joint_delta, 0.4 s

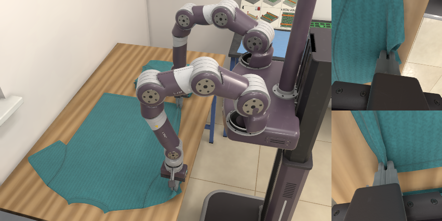R joints 11 62 28 87 -1 2 -100, 402 -258 15, 1 0 -100, 100 -1 1, 4. L joints 14 63 28 109 0 -20 -105, 297 247 14, 1 0 -100, -100 2 -1, 3. Torso joints 827. Base. Camera 68 1013 1090, 24 -73 -65, -96 -27 -4

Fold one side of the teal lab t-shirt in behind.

R502486506516505494493499 L501489505513501494497501 B500500500
